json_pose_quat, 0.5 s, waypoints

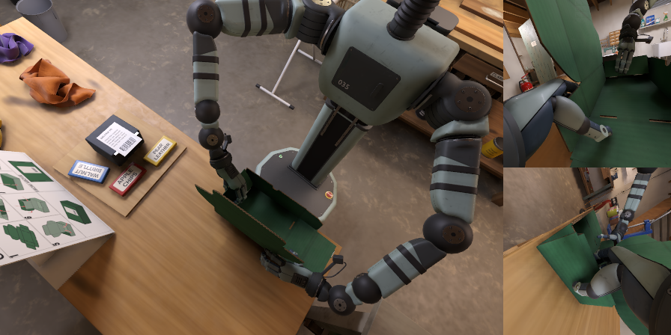R 494 -103 38, 29 12 -95, -8 99 10, 37, tips 13 21 104, 18 71 105, 4 70 105, -10 69 102. L 534 126 27, -32 -67 -67, -66 67 -35, 76, tips 16 3 103, 17 -80 106, 3 -89 105, -11 -90 102. Base. Camera 726 71 805, -40 -22 -89, -65 75 11
{"right": {"position": [0.494, -0.103, 0.038], "rotation": [0.148, -0.034, 0.987, 0.057], "gripper": 0.037, "thumb": [0.013, 0.021, 0.104], "index": [0.018, 0.071, 0.105], "middle": [0.004, 0.070, 0.105], "ring": [-0.010, 0.069, 0.102]}, "left": {"position": [0.534, 0.126, 0.027], "rotation": [0.277, 0.283, -0.870, 0.294], "gripper": 0.076, "thumb": [0.016, 0.003, 0.103], "index": [0.017, -0.080, 0.106], "middle": [0.003, -0.089, 0.105], "ring": [-0.011, -0.090, 0.102]}, "base": [0.000, 0.000, 0.000]}

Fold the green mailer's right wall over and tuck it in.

{"right": {"position": [0.499, -0.102, 0.024], "rotation": [0.312, -0.065, 0.948, 0.023], "gripper": 0.026, "thumb": [0.013, 0.023, 0.104], "index": [0.018, 0.067, 0.105], "ring": [-0.010, 0.068, 0.102]}, "left": {"position": [0.533, 0.125, 0.021], "rotation": [0.276, 0.279, -0.871, 0.295], "gripper": 0.075, "thumb": [0.004, 0.005, 0.102], "index": [0.018, -0.075, 0.107]}}
